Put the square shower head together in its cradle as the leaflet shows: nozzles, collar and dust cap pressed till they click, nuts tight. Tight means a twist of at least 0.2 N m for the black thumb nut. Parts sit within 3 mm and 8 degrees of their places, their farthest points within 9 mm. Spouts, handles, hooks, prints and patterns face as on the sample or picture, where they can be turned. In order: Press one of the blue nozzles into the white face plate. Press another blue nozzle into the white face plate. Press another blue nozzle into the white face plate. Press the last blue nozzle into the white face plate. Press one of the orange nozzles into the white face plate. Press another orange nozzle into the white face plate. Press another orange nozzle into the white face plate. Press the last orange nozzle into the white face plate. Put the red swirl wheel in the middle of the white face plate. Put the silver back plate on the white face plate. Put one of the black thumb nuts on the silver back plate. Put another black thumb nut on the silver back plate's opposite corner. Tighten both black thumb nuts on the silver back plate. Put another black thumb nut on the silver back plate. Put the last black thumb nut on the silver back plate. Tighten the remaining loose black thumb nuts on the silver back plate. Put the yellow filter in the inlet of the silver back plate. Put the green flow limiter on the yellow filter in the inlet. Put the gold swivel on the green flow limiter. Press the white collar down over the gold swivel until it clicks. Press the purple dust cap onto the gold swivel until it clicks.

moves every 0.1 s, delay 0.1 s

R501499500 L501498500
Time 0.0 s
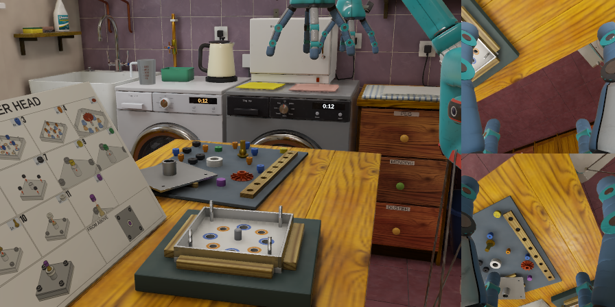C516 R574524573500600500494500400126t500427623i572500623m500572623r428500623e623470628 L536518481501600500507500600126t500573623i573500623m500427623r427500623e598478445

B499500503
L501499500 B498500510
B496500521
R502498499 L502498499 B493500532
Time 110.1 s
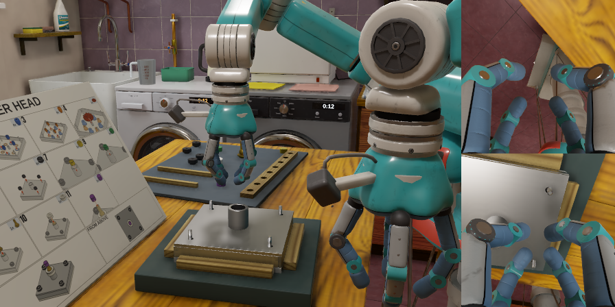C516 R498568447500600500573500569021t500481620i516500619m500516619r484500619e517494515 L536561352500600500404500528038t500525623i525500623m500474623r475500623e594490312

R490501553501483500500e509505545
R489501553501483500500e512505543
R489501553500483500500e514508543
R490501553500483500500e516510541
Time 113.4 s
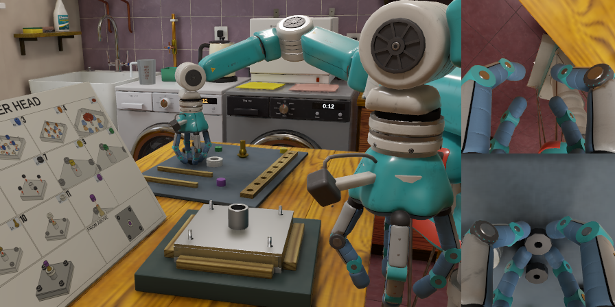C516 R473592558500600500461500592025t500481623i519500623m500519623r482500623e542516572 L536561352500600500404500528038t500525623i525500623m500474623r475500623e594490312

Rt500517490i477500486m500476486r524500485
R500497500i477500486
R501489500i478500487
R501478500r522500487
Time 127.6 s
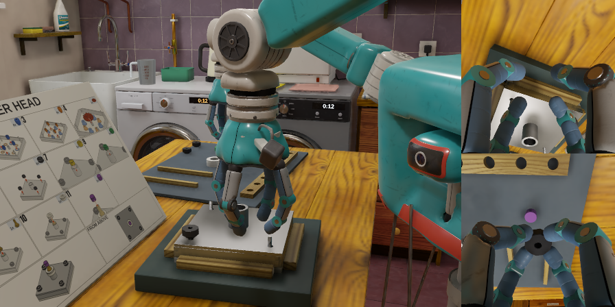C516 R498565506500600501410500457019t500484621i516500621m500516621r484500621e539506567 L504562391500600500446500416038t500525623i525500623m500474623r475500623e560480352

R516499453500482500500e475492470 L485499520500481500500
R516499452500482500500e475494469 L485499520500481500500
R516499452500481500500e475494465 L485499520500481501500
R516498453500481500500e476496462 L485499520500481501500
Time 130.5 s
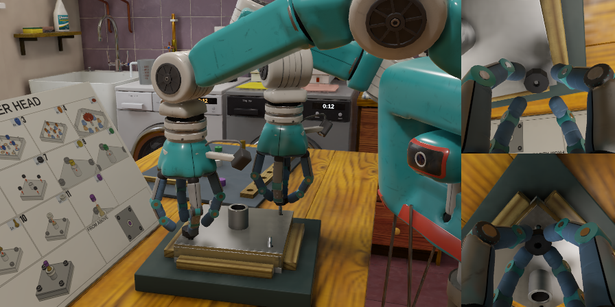C516 R519575441500600500475500403019t500484621i516500621m500516621r484500621e511505511 L484576419500600500531500405038t500525623i525500623m500474623r475500623e544498385

R500502500e500500499 L501505501
R501503500e500499499 L501505501e497505496
R501502500 L501504500t500499501i498500500m500502500r502500500e497505495
R501503500 L501502499t500491501i490500500m500511500r510500500e498503497
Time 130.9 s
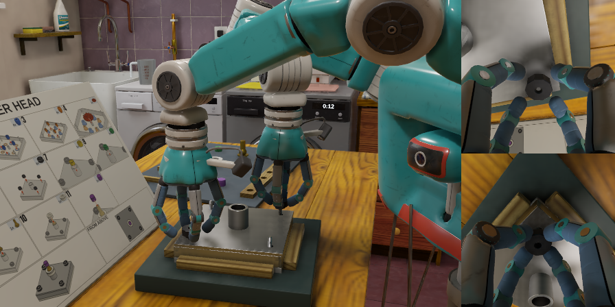C516 R519577441500600500475500403019t500484621i516500621m500516621r484500621e511505511 L484579420500600500531500405038t500525623i525500623m500474623r475500623e543500385

R501504500 Lt500497499i495500498m500505498r505500498
R501503500 Lt500498500i498500500m500502500r502500500
Lt500494500i495500500m500505500r505500500
Lt500492498i490500497m500510497r510500497
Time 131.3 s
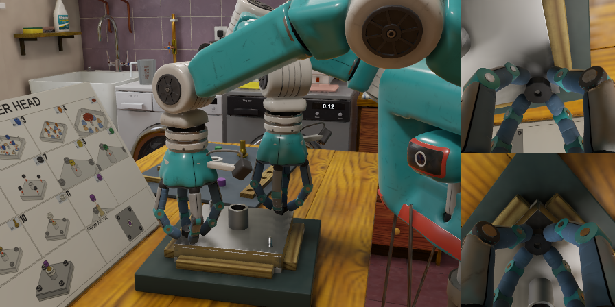C516 R519579441500600500475500403019t500484621i516500620m500516621r484500621e511506511 L484579420500600500531500405028t500521623i520500623m500480623r480500623e542500384

Lt500498500i499500500m500501500r501500500
Lt500497498i496500498m500504498r504500498
R501499500500508500500t500512493i484499491m500483490r518499490 L501498500500508500500t500490496i487500494m500513494r513500494
R501499500500530500500t500511494i485499492m500484491r516499491 L501499500500530500500t500484492i478500488m500522488r522500488
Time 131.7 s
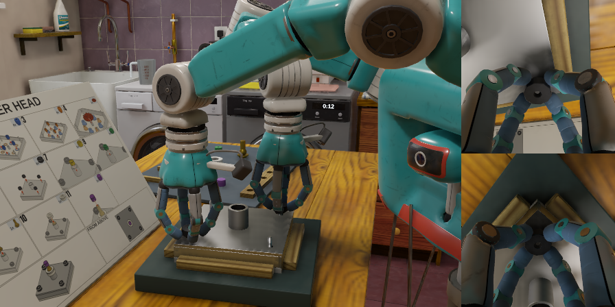C516 R519579441500600500473500404019t500484621i516500620m500516621r484500621e511506511 L484579419500600500530500404021t500517623i518500623m500482623r483500623e542500384

R501499500499548500500i486499493m500485492r516499492e504490498 L500499500500548500500i478500488m500522488
R501499500499555500500t500510495i486499493r515499492 L500499500499555500500i480500489m500520489r520500489
R501499500499557500500i487499493m500486493r515499492 L501498500499557501500r519500489
R501499500500557500500t500509495i487499494r514499493e505488496 L501498500500557500500r518500490
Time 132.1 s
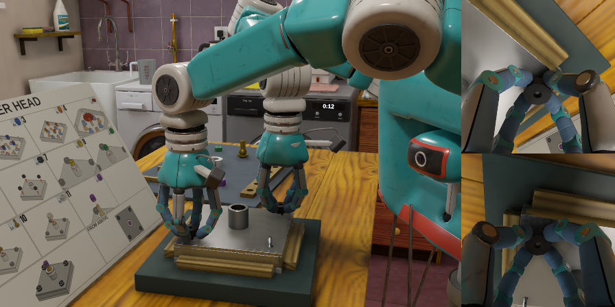C516 R519579441500600500418500442019t500484621i516500621m500516621r483500621e512503510 L484579420500600500462500407018t500516623i516500622m500484622r484500622e541503381

R502499500500556500500i487499494r514499493 L501499500500556500500m500519490
R502499500500557501500i487499494r514499493 L501499500500556500500t500487493i481500490
R502499500499557500500i487499494m500486493r514499493e507487495 L501499500499557500500
R502499500499556500500 L501498500499557500500
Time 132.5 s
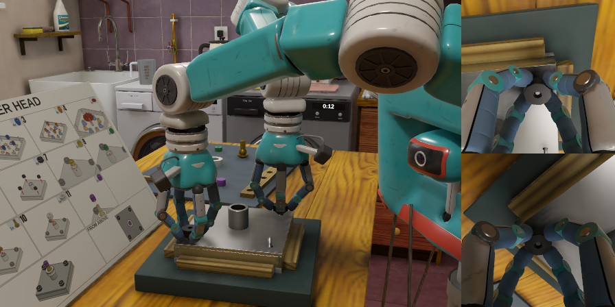C516 R519579441500600500402500522020t500484621i516500621m500517621r484500621e514498508 L484579420500600500406500466019t500516623i516500622m500483623r484500622e540506377

R502499500500556500500 L501498500500556500500
R502499500500557500500 L500498499500556500500
R502499500500557500500e509485493 L501498499500556500500
R502499500499557500500 L501499500499557500500
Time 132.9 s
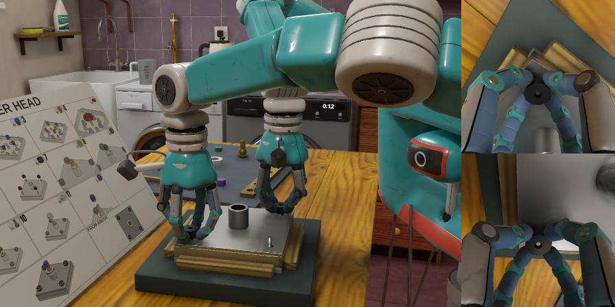C516 R519579441500600500451500587020t500484621i517500621m500517621r484500621e517493506 L484579420500600500411500547019t500516623i516500622m500483623r484500622e538510374

R502499500500557500500 L500498499499557500500
R502499500500557500500e512485490 L500498499500557500500e499505497
R502499500500557500500i487499493m500487493r513499493 L500499499500557500500
R502499500500556500500 L500499499500557500500
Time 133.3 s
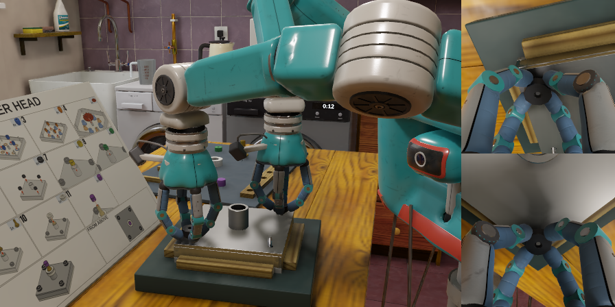C516 R519579441500600500532500595020t500483621i517500621m500516621r484500621e522487503 L484579420500600500475500597019t500516623i516500622m500484623r484500622e537513372

R502500500500556500500 L500499499500557500500
R502500500500556500500i487499494r513499494e516483485 L500499499500556500500
R502499500500557500500i487499494r513499494 L500499499499556500500
R503499500500556500500i487499494m500488494r513499494 L500499500499556500500
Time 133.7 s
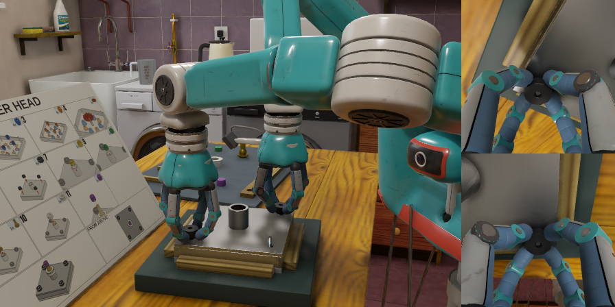C516 R519579441500600500591500540020t500483621i517500621m500516621r484500621e528480498 L484579420501600500555500583019t500516623i516500622m500484622r484500622e537515371

R503500500500557500500i487499494r513499493 L500499500500557500500
R503500500500557500500i487498494r513498493 L500499499500556500500
R503500500500557500500t500506497i492499496m500492496r508499496 L500499499500556500500t500492496i489500495m500511495r511500495
R503500500500556499500t500501500i499500500m500499500r502500500 L500499500500557500500t500499499i498500499m500502499r502500499
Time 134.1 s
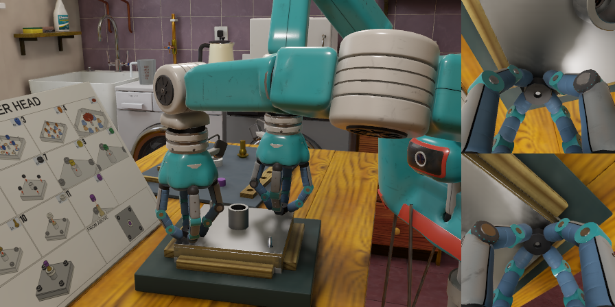C516 R519579441499600500591501459020t500483621i516500621m500516621r483500621e536474491 L484579420500600500599500515019t500516623i516500623m500484622r484500622e536518370

R503500500500540499500t500499500i501500500m500501500r499500500e508497492 L500499500500540500500t500501500i501500500m500499500r499500500
R502500500500499500500t500498500i503500500m500503500r498500500 L500499500500498501500t500502500i502500500m500498500r497500500e500497501
R502500501500464500500t500498500i503500500m500503500r498500500 L500499500500463501500t500503500i503500500m500497500r496500500e501492502
R501499501500450500500i503500500 L501499500500449500500t500506500i505500500m500494500r494500500
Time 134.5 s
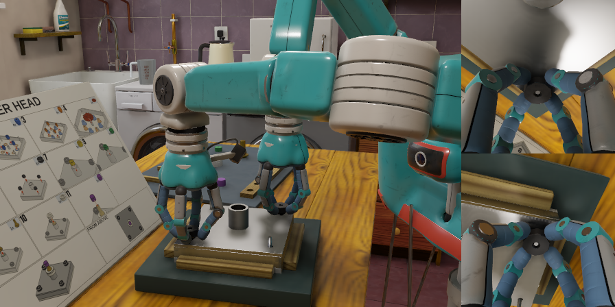C516 R519579441499600500576500435024t500480622i518500621m500518621r480500622e539472488 L484579419500600500599500487023t500519623i519500623m500482623r482500623e536519369

R501499500500448500500 L502499501500447500500t500507499i507500499m500494500r494500500
R500498500500448500500t500500499 L501498501500447500500t500505500i505500500
R501498500501448500500t500498500i502500501m500503501r498500500 L501498501501447500500t500502500i503500500m500497500
R500498500500449500500i502500501 L501498501501447501500
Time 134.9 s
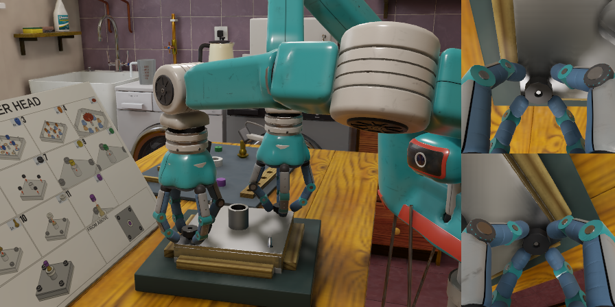C516 R519579441500600500600500506027t500479622i520500621m500519621r480500622e531477495 L484579420500600500579500561036t500525623i525500623m500476623r476500623e536517370

R500499500500449500500i502500501 L501498500500447501500
R501499501500449500500t500499501i502500501m500502501r498500501 L501498500500447500500
R501499500500449500500t500498501i503500501m500503501r497500501 L501499500500447500500
R500499500500449500500e489512508 L501499500500447500500e502492504
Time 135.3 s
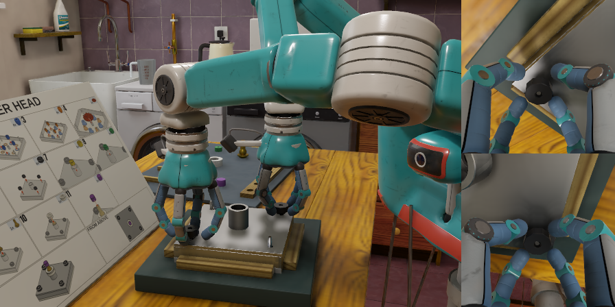C516 R519579441500600500568500573032t500477622i522500622m500522622r478500622e524484501 L484579420500600500513500599037t500525623i525500623m500475623r476500623e537515371

R501499500500449501500 L501498500501447501500
R501498500500448501500 L501498500501446501500
R501499500500448500500t500499500 L501499500500446500500
R500499500500448500500 L500499501500447500500
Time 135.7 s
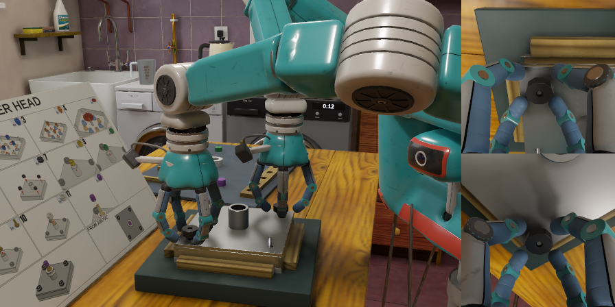C516 R519579441499600500499500600035t500476623i524500623m500524623r476500623e520489504 L484579419500600500439500579037t500525623i525500623m500475623r476500623e538512372

R500499500500449500500e493512505 L501498501500447500500
R501498500501449500500 L501497500501447500500
R501498500501448500500 L501498500501447501500e502491507
R501499501500449500500 L501499500500447501500
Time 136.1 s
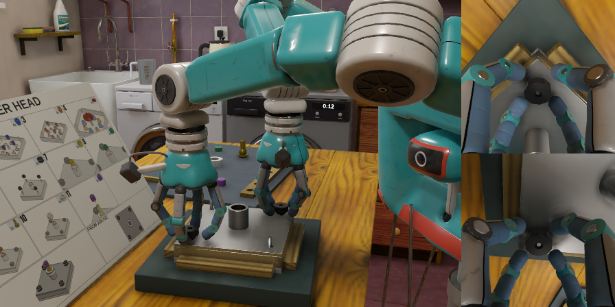C516 R519579440500600500430500572036t500475623i524500623m500524623r476500623e516495507 L484579420500600500401500513037t500525623i525500623m500475623r476500623e538509374

R501499501500448500500e494512504 L501498501500446500500
R501499500501449500500 L501498501500447500500
R500499499501448500500 L501499500500447500500
R501499500501449500500e496509503 L501499500501447500500
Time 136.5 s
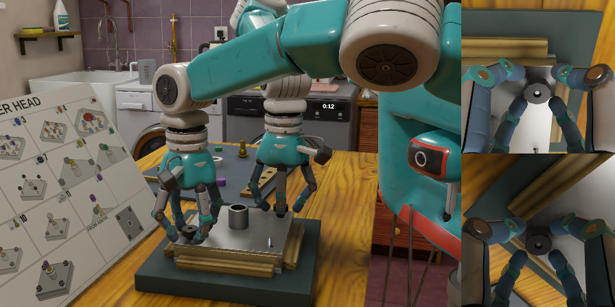C516 R519579441500600500400500503036t500475623i524500623m500524623r476500623e514500509 L484579420500600500421500438037t500525623i525500623m500475623r476500623e540506377

R501498501500449500500 L501498500501447500500
R501498500500449500500 L501498500500448500500
R500499501501448500500e496509502 L501498501500447500500
R500499500501448500500 L501498501500447500500
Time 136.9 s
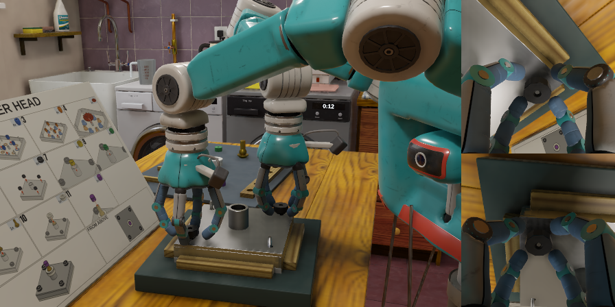C516 R519579441500600500425500433036t500475623i524500623m500524623r476500623e512505510 L484579420500600500488500401037t500525623i525500623m500475623r476500623e541503380

R501499499501449500500t500504500i496500500m500496500r504500500 L501498500500447501500t500495500i496500500m500504500r504500500
R501499500500449500500e497509502 L501499500500447501500
R501499501500456500500t500504500 L500498500501455500500t500495500i496500500m500504500
R501498500500475500500t500504500i496500500m500496500r504500500 L501498500501475500500t500495500i495500500m500504500r504500500e500500500
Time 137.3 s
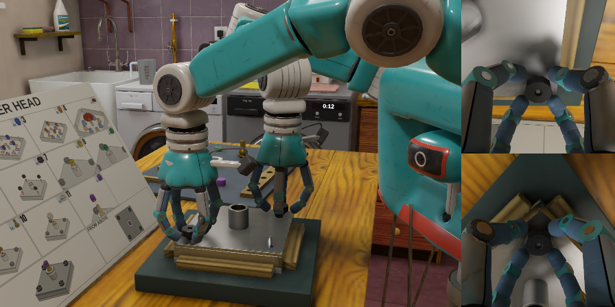C516 R519579441500600500491500400030t500478623i522500623m500521623r478500623e510509511 L484579420500600500561500421030t500521623i523500623m500478623r478500623e543500384

Rt500504500i496500500m500496500r504500500 Lt500495500m500504500
R501499500t500504500i496500500m500496500r504500500 Lt500497500i495500500m500504500r504500500
Rt500504500i496500500m500496500r504500500 Lt500501500i495500500m500504500r504500500
Rt500499500i501500500m500501500r504500500 Li497500500m500505500r504500500
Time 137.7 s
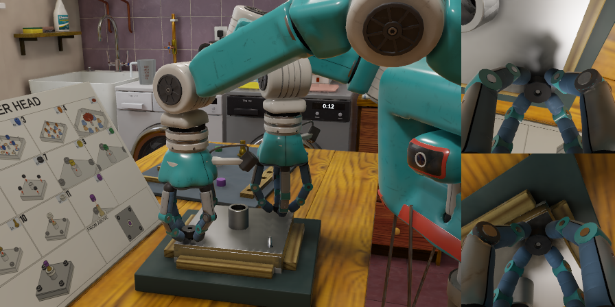C516 R519579441500600500504500400023t500482623i518500623m500518623r482500623e510510511 L484579420500600500571500429023t500518624i519500623m500482623r482500623e543500384

R501499500500502500500t500504498i494500497m500494497r506500497 L500499500500501500500t500499499i499500499m500501500r499500500
R501499500500518500500t500509495i486500493m500486493r513500493 L501499500499517500500t500493498i492500496m500507497r506500497
R501499500500538500500t500510495i485500493m500485493r514500493e503491497 L501499500499539500500t500488495i484500492m500514492r514500493
R501499500500549500500t500508496i487500494m500487494r512500494 L501499500500550500500t500485493i480500489m500519489r519500490
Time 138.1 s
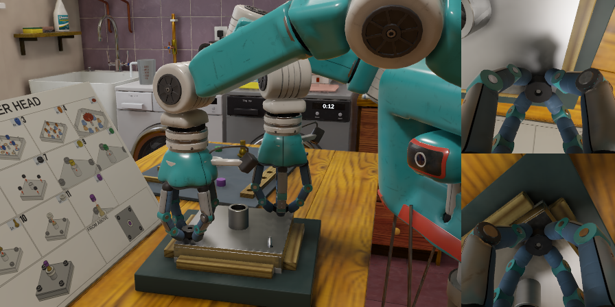C516 R519579441500600500485500401020t500483622i517500622m500517622r484500622e510509511 L484579420500600500557500418020t500518623i517500623m500484623r483500623e542500384

R501498500500552501500 L501499500500552500500t500490495i485500493m500514493r513500493
R501498500499553500500 L500499500499553500500i487500494m500512494r512500494
R501498500499554500500e504489499 L500499500499553500500
R501498500499554500500 L500499499500553500500t500490495i486500493m500513493
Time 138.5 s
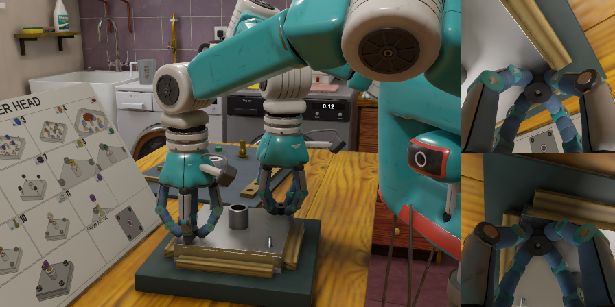C516 R519579441500600500421500439020t500483622i517500622m500517622r484500622e511505510 L484579420500600500483500402019t500517623i517500623m500484622r484500622e541503380

R501499500500553500500 L500499499500553500500t500489495i483500492m500515492r514500493
R501499500500553500500e505489497 L500499499499554500500t500487493i482500490m500517490r516500491
R501498500500553501500 L500499499499553500500i481500490m500518490r517500491
R501498500499554501500 L500499499500553500500
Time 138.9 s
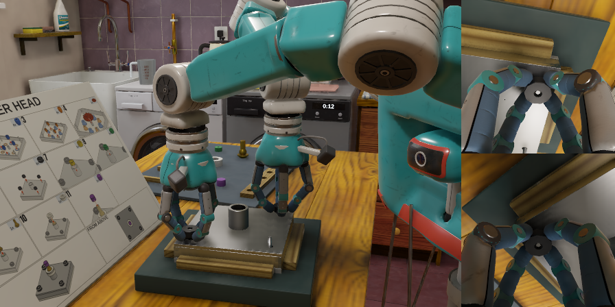C516 R519579441500600500401500513020t500483622i517500622m500516622r484500622e513501509 L484579420500600500418500443018t500516623i516500623m500484622r484500622e539506377

R501499500499553500500e506488497 L500499499500553500500i481499490r517499491
R501498500499553500500 L500499500500553500500
R501498500500553500500 L500499500500553500500
R501499500500553500500e508486494 L500499500500553500500
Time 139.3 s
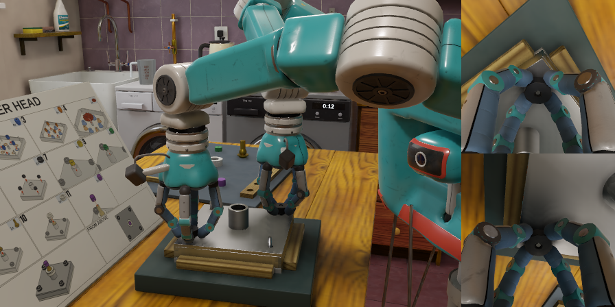C516 R519579441500600500439500579020t500483622i517500622m500517622r484500622e516496507 L484579420500600500401500517018t500516623i516500623m500484622r484500622e538510374

R501499500499553500500 L500499500499553500500
R501498501499553500500 L500499500499553501500
R501499501500553500500 L500499500500553500500i482499490r517499490
R501499500500553500500t500509496i487500494r513500494e511485490 L500499500500553500500i482499490r517499490e499504498
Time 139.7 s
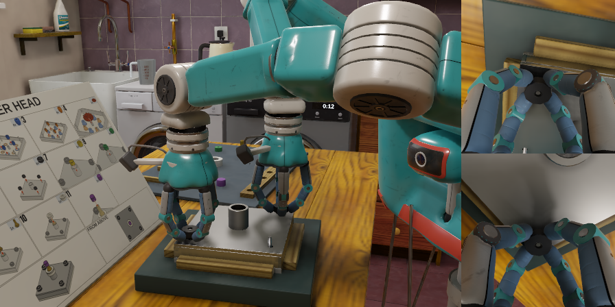C516 R519579441500600500513500599020t500483622i517500622m500516622r484500622e519490505 L484579420500600500442500582018t500516623i516500622m500484622r484500622e537513372

R502498500500554500500t500510496i485500493m500485493r514500493 L500499500500553500500i482499490r517499490
R502499500500553500500 L500499500500553500500i482499491r517499491
R502499500500553500500t500511495i484500492m501485492r515500492 L500499500500553500500t500487493i482498490r517498491
R502499501500553500500t500512494i482500491m501483491r517500491 L500499500499554500500i482498491r517498491
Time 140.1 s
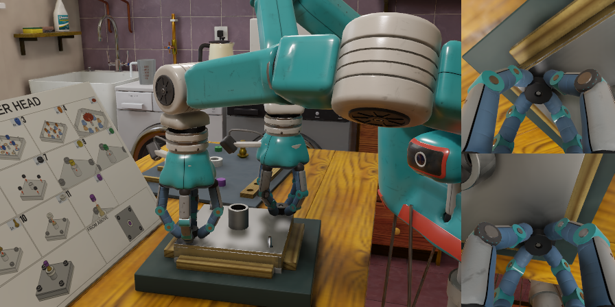C516 R519579440500600500579500561019t500483623i517500622m500516622r484500622e524484501 L484579420500600500517500599018t500516623i516500622m500484622r484500622e537515371

R502499501500553500500e516485486 L500499500499553500500i482498491r517498491
R502499500500553500500m501483491 L501499500499553500500i482498491m499517491r517498491
R502499500500553500500m501483491 L501499500500553500500i482498491m499517491r517498491
R503499501500553500500 L501499500500553500500i482498490m499517491r517498491
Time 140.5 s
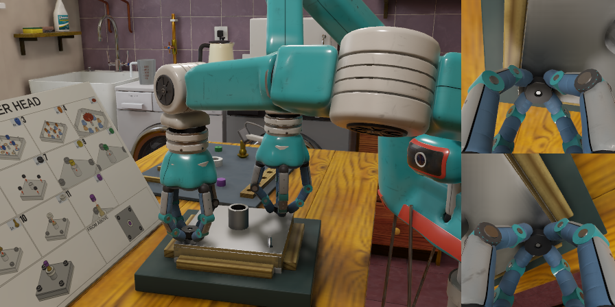C516 R519579440499600500599501487019t500483623i516500622m500516622r484500622e530478496 L484579420500600500582500558018t500516623i516500623m500484622r484500622e536518370

R503499500500553499500t500510494i485500492m501486492r515500492 L501499500499554500500t500490495i487498493m499512494r512498494
R503499500500553499500t500504498i494500497m500494497r507500497 L501499500499554500500t500496498i494499498m500505498r505499498
R503499501500551500500t500499500i501500500m500501500r499500500 L501499500499551500500t500501500i501500500m500499500r499500500
R503499500500518500500t500498500i502500500m500502500r499500500 L501499500500518500500t500502500i502500500m500498500r498500500
